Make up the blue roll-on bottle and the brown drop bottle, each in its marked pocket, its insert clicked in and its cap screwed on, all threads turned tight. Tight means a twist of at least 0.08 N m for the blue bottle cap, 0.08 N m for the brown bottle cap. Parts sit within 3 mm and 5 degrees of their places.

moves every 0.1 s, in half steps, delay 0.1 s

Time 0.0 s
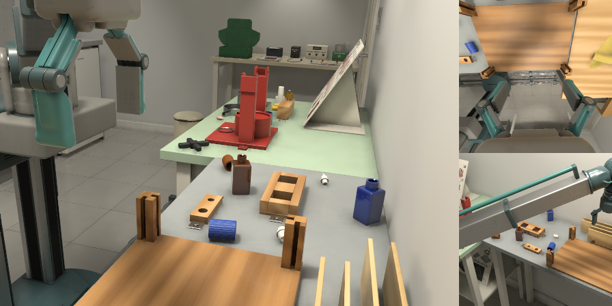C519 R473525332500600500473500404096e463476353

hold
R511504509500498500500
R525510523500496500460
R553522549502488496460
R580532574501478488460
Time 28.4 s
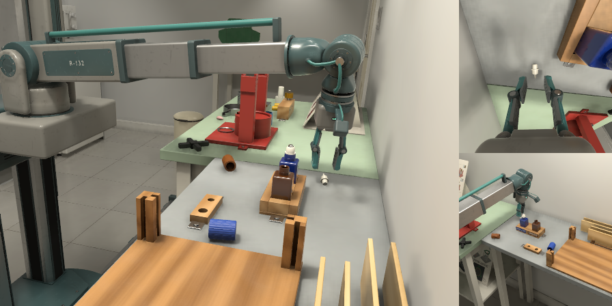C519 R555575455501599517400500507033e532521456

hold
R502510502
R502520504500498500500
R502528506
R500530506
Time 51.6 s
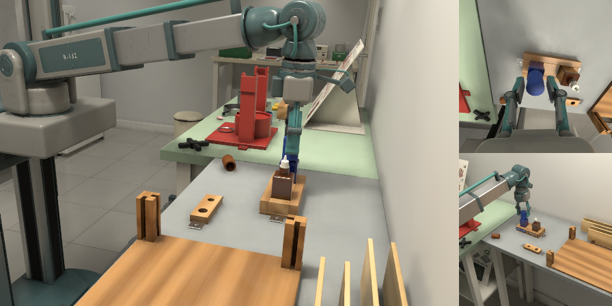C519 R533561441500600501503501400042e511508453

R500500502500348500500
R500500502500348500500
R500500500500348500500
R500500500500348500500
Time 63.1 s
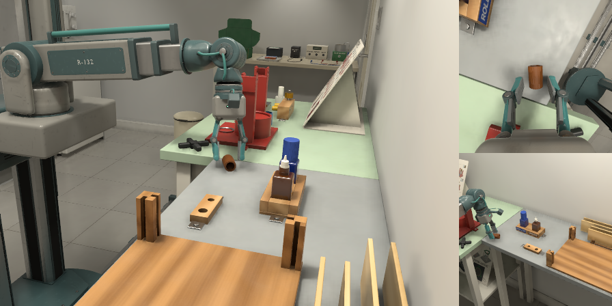C519 R503580474504597475401500486045e477527496

R500512496
hold
R500504500
hold
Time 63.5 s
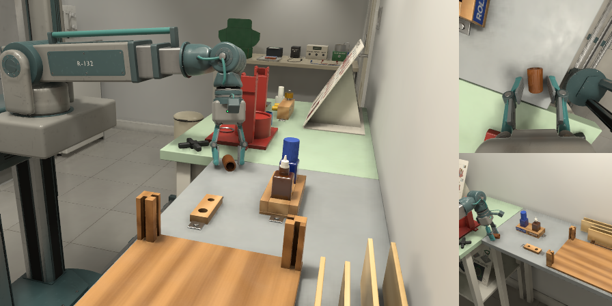C519 R503582474504597475401500486045e477529495

R500502500500500502460
R500500500500500502460
R500500500500500500460
R500500500500500500462
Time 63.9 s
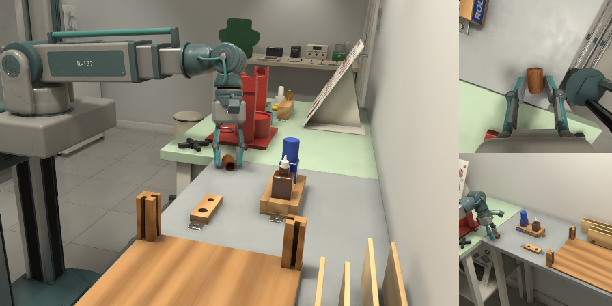C519 R503582474503597475401500486032e477529495

hold
hold
hold
hold
R502478498502502494500
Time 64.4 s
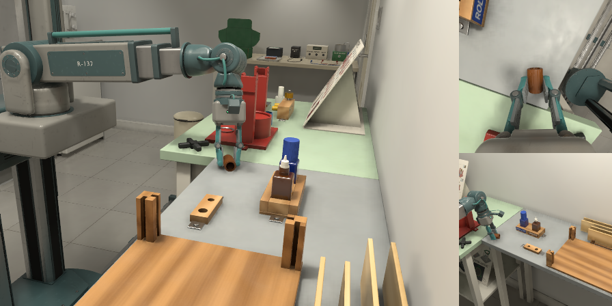C519 R503582474503597475401500486026e477529495

R505456490507508490500
R516436465529524480500
R529428438555540473500
R539430412577550472500
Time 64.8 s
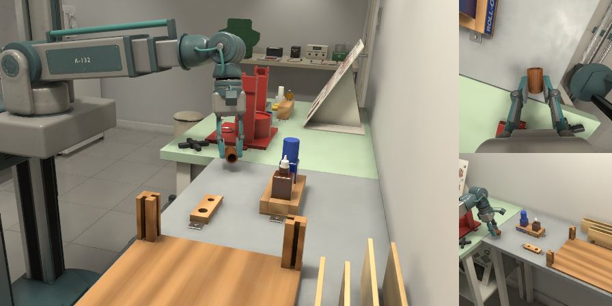C519 R504575471509598483400508494026e476524492

R545434401591550471500
R546440395597546473500
R546442393600540470500
R546442391600532470500
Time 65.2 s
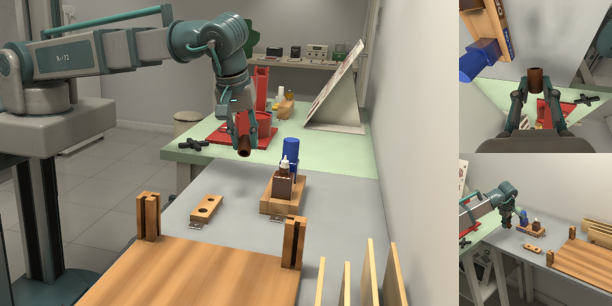C519 R512564455526592529406517529026e477516458

R548440391602526468500
R548440389602518468500
R546442389598510466500
R542454393577506472500
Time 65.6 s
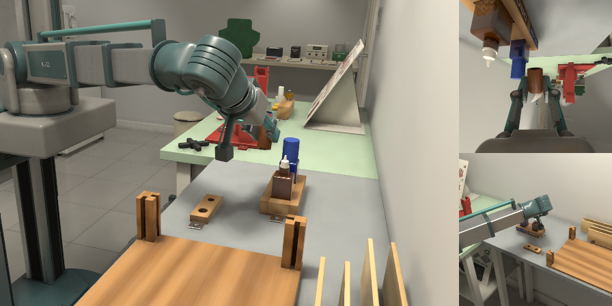C519 R520554436546555569414508551026e477523420

R537468404553502479500
R526492434529502488500
R516510465516500497500
hold
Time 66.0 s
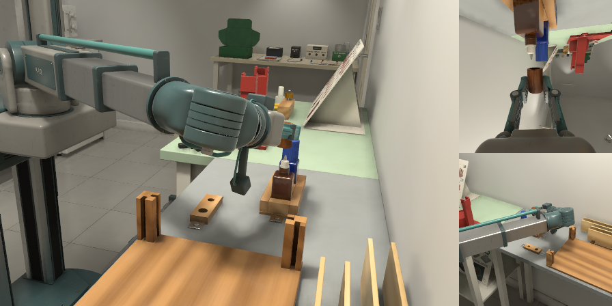C519 R526550422552527581416501553026e481534396

R502510498
hold
R500502500
hold
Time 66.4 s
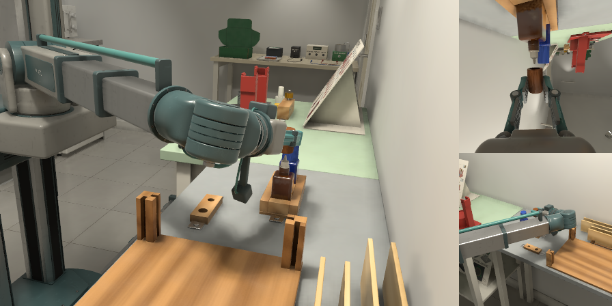C519 R526551421552525582416500554026e481537394

hold
R502506500
R502514502
R502524502500500498500
R500530502
R500532500
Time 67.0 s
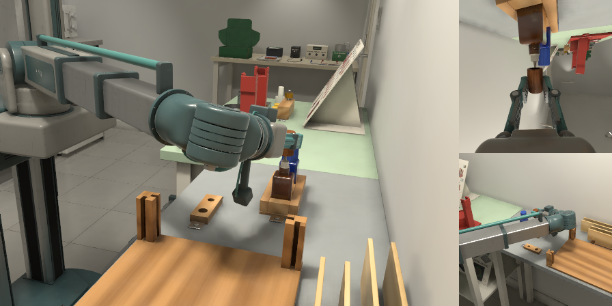C519 R527553421552525582415500553026e482539394

R500530500
R500524498
R500520500
R500516500
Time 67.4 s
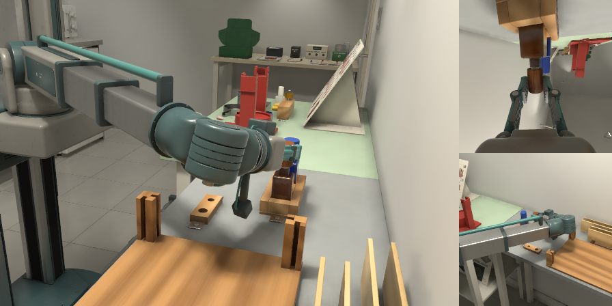C519 R527558421552525582416500553026e482543394

R500512500
R500508500
hold
hold
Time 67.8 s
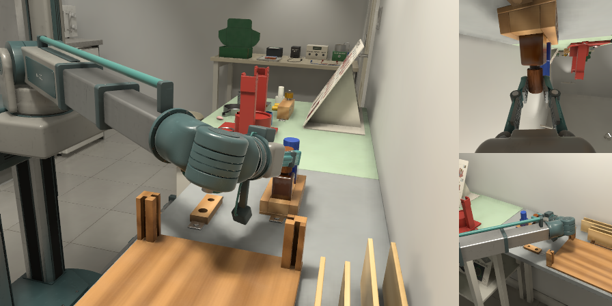C519 R527560421552525582415500553026e482545394

R500502500500500500515
hold
hold
hold
hold
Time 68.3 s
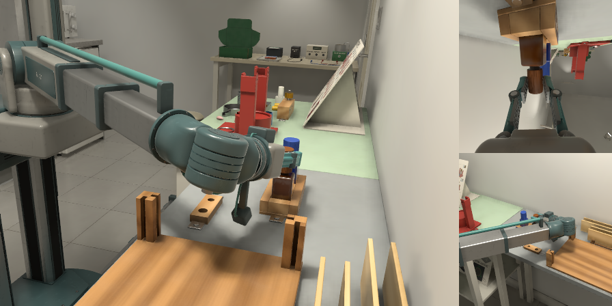C519 R527561421552525582415500553034e482546394

hold
R500498500498500502500
R500498500485500511500
R500498502467500522500
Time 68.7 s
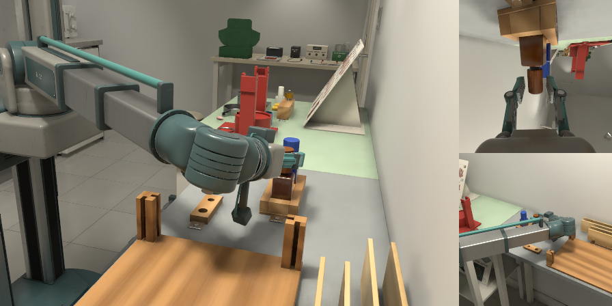C519 R526561421552525582416500553041e482545394

R500498502444500535500
R502496502426498546500
R502496502415484549500
R502496502412466545500
